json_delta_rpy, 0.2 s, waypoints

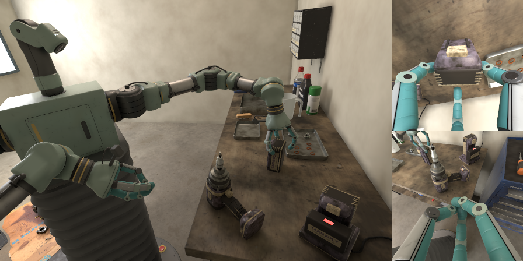R 348 149 214, 27 76 -59, 65 -60 -47, 3, tips 0 -3 144, 11 -11 144, 8 6 138. L 321 708 115, 19 9 -98, -81 57 -11, 73, tips 0 52 147, 42 -27 147, -28 -16 145. Camera 803 84 596, -79 40 -45, 50 86 -11

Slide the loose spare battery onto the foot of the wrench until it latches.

{"right": {"position": {"x": 0.2, "y": 0.9, "z": -0.2}, "grip": 0.00, "thumb": {"thumb_x": 0.0, "thumb_y": -1.3, "thumb_z": 0.2}, "index": {"index_x": -9.9, "index_y": 5.5, "index_z": -2.0}, "middle": {"middle_x": -12.4, "middle_y": 0.2, "middle_z": 7.1}}, "left": {"position": {"x": -20.4, "y": -8.9, "z": -3.1}, "rotation": {"roll": -0.2, "pitch": 0.2, "yaw": -0.1}, "grip": 0.43, "thumb": {"thumb_x": 0.0, "thumb_y": -4.7, "thumb_z": -0.2}, "index": {"index_x": -6.0, "index_y": 8.0, "index_z": -1.0}, "middle": {"middle_x": -4.6, "middle_y": -2.6, "middle_z": 0.3}}}
